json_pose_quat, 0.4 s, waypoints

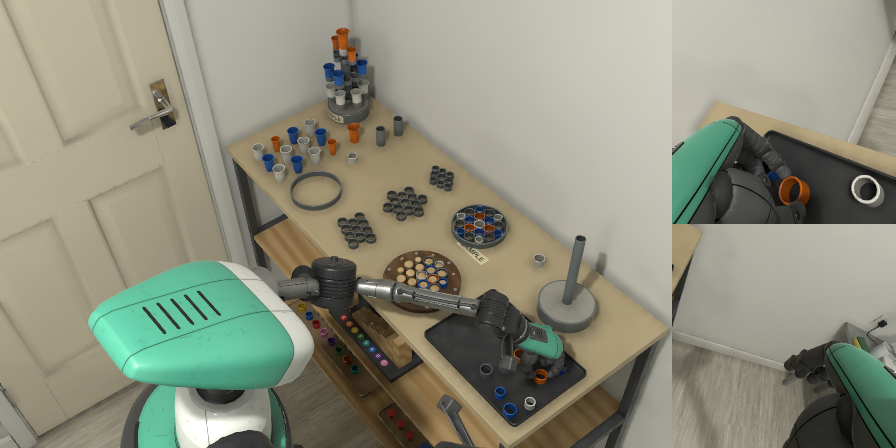R 454 -229 262, 0 0 -100, 100 0 0, 96, tips 15 -12 123, 21 106 124, 4 106 125, -13 107 122, -28 104 102. L 666 100 27, 3 -2 -100, -97 25 -4, 12, tips 15 -27 125, 15 -65 126, 6 -43 74, -10 -41 66, -21 -39 60. Base. Camera 154 -680 1395, 11 69 -71, 97 -23 -8
{"right": {"position": [0.454, -0.229, 0.262], "rotation": [0.000, -0.707, -0.707, 0.000], "gripper": 0.096, "thumb": [0.015, -0.012, 0.123], "index": [0.021, 0.106, 0.124], "middle": [0.004, 0.106, 0.125], "ring": [-0.013, 0.107, 0.122], "little": [-0.028, 0.104, 0.102]}, "left": {"position": [0.666, 0.100, 0.027], "rotation": [0.007, -0.613, 0.790, -0.018], "gripper": 0.012, "thumb": [0.015, -0.027, 0.125], "index": [0.015, -0.065, 0.126], "middle": [0.006, -0.043, 0.074], "ring": [-0.010, -0.041, 0.066], "little": [-0.021, -0.039, 0.060]}, "base": [0.000, 0.000, 0.000]}

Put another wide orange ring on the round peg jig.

{"left": {"position": [0.664, 0.105, 0.055], "rotation": [0.007, -0.620, 0.784, -0.017], "gripper": 0.000, "thumb": [0.016, -0.035, 0.122], "index": [0.016, -0.058, 0.124], "middle": [0.006, -0.044, 0.069], "ring": [-0.010, -0.041, 0.061], "little": [-0.020, -0.040, 0.056]}}
